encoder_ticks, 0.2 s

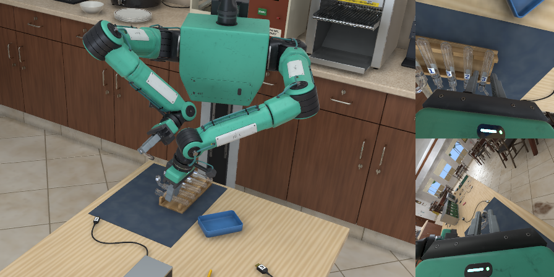R joints 111 17 -140 134 -141 110 12, 515 -214 943, 81 -49 -33, -59 -58 -57, 17. L joints 91 5 -108 73 108 -63 130, 612 -101 847, -10 -24 -96, 92 -38 0, 30. Torso joints 594. Base. Camera 1980 101 1788, -88 -7 -47, -11 99 6
3306,2246,461,3578,445,3298,2187,17,3083,2110,823,2882,3278,1331,3526,30,594,0,0,2048

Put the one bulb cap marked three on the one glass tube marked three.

3306,2246,460,3578,445,3298,2188,0,3072,2108,819,2878,3270,1339,3525,30,594,0,0,2048
